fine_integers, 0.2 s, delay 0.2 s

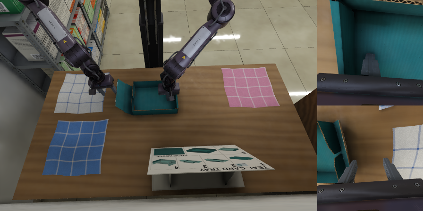R 459 -243 99, 0 14 -99, -2 -99 -14, 59. L 466 75 15, 0 1 -100, -2 -100 -1, 0. Base. Camera 964 12 871, -47 0 -88, 5 100 -2
45888,-24312,9885,-30014,301,-19,5862,46588,7488,1482,-31301,258,-68,0,0,0,0

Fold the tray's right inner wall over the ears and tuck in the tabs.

46052,-19776,11688,-29887,298,-23,5876,46519,7379,618,-31359,276,-88,0,-5,4,-1
